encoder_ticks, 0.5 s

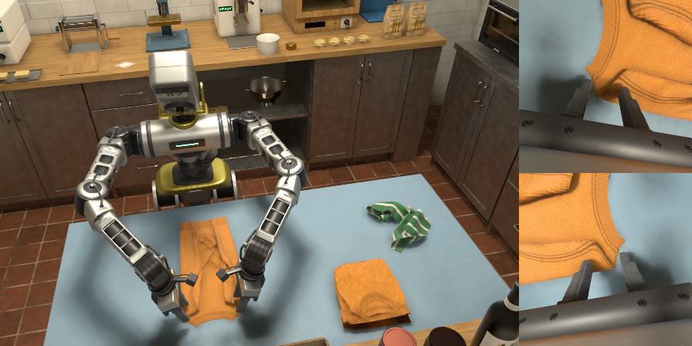R joints 94 15 -109 54 -62 68 -57, 580 -64 859, 0 30 -96, 100 0 0, 42. L joints 91 19 -102 55 -68 72 -58, 581 90 860, -1 -30 -95, -100 0 1, 42. Torso joints 347. Base. Camera 1356 33 1932, -78 13 -62, 18 98 -2
3114,2217,813,2659,1346,2824,1395,42,3082,2262,891,2669,1279,2868,1387,42,347,0,0,2048

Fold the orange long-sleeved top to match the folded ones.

3107,2221,812,2663,1343,2816,1393,42,3075,2266,889,2673,1276,2861,1386,42,347,0,0,2048
